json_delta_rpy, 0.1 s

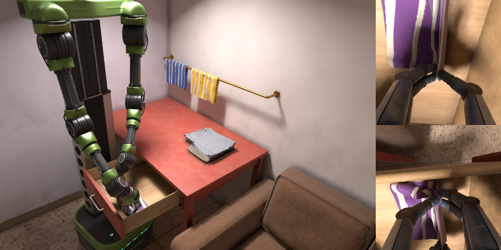R 434 -159 678, 1 0 -100, -19 -98 0, 0, tips 0 -5 142, 12 8 145, -12 8 145. L 275 -126 678, 0 1 -100, -18 -98 -1, 1, tips 0 7 142, 12 -10 145, -12 -11 145. Base. Camera 1246 -759 1747, -54 69 -47, 77 63 4

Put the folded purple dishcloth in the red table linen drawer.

{"right": {"position": {"x": -0.4, "y": -1.4, "z": -3.1}}, "left": {"position": {"x": -0.4, "y": -2.1, "z": -3.0}, "grip": 0.00}}
